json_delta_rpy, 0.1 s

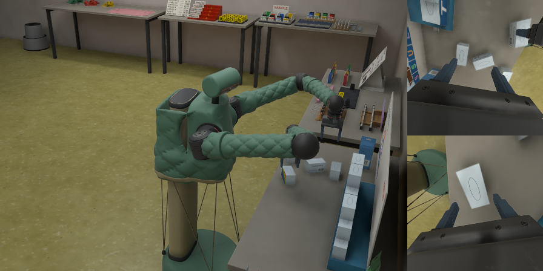R 485 93 111, 0 -1 -100, 96 29 0, 79. L 677 194 271, 0 -1 -100, -100 7 -1, 79. Base. Camera 680 -1992 1334, -29 84 -46, 94 33 1

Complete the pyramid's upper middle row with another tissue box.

{"right": {"position": {"x": -1.2, "y": 4.9, "z": -1.1}, "rotation": {"roll": 0.0, "pitch": 0.2, "yaw": 1.4}}, "left": {"position": {"x": -3.4, "y": 11.7, "z": -5.7}}}
